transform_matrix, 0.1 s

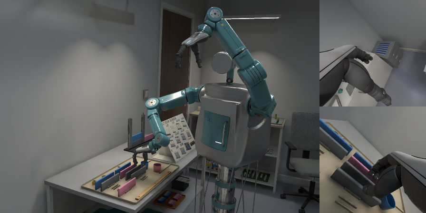R 429 -299 92, 10 -18 -98, 49 -85 21, 29, tips 15 25 124, 22 69 125, 4 69 125. L 478 184 705, 0 0 -100, -100 0 0, 96, tips 15 12 123, 21 -106 124, 4 -106 125. Base. Camera 1225 1107 750, -54 -82 -18, -84 55 4
right matrix: 0.868 0.488 0.097 0.429 0.497 -0.848 -0.181 -0.299 -0.006 0.206 -0.979 0.092; gripper: 0.029; thumb: 0.015 0.025 0.124; index: 0.022 0.069 0.125; middle: 0.004 0.069 0.125
left matrix: 0.001 -1.000 -0.003 0.478 -1.000 -0.001 0.000 0.184 0.000 0.003 -1.000 0.705; gripper: 0.096; thumb: 0.015 0.012 0.123; index: 0.021 -0.106 0.124; middle: 0.004 -0.106 0.125
base: 0.000 0.000 0.000

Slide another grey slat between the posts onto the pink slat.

right matrix: 0.868 0.486 0.101 0.429 0.497 -0.847 -0.189 -0.300 -0.006 0.214 -0.977 0.084; gripper: 0.020; thumb: 0.015 0.029 0.124; index: 0.021 0.064 0.125; middle: 0.004 0.064 0.125
